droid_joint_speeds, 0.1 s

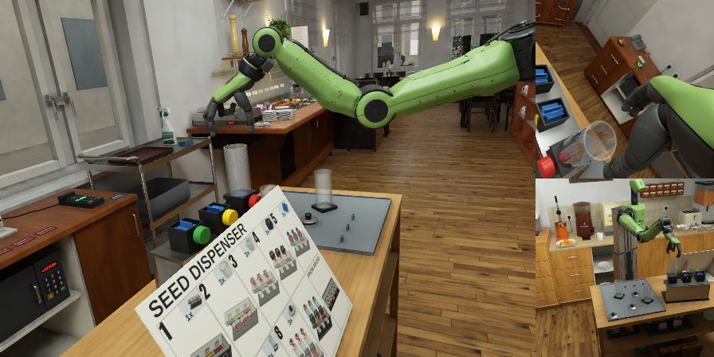R joints 68 13 62 -93 -7, 724 -306 357, -1 -15 -99, 99 -11 1, 78, tips 15 0 125, 24 93 126, 6 93 126, -10 40 66. Torso joints 822. Base. Camera 709 632 519, -6 -95 -30, -99 9 -8

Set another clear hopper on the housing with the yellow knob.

[0.00, 0.02, 0.02, -0.01, 0.00, 0.19, 0.000, 0.000, 0.000, 0.000, 0.000, 0.000, 0.000, 0.000, 0.000, 0.000, 0.000, 0.000, 0.000, 0.000, 0.000, -0.11]
